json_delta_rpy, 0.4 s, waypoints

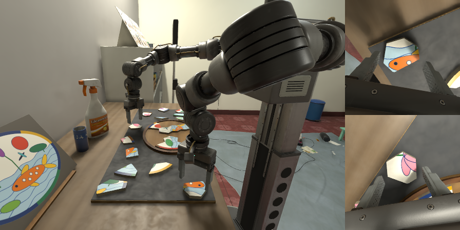R 577 -321 65, 0 0 -100, -79 -61 0, 73. L 408 229 56, 0 0 -100, 67 -75 0, 84. Camera 596 669 449, -23 -91 -34, -97 23 2

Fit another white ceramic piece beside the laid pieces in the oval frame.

{"right": {"position": {"x": 5.2, "y": -4.4, "z": -9.0}, "rotation": {"roll": -0.1, "pitch": 0.0, "yaw": -6.3}}, "left": {"position": {"x": -0.2, "y": 0.1, "z": 0.1}}}
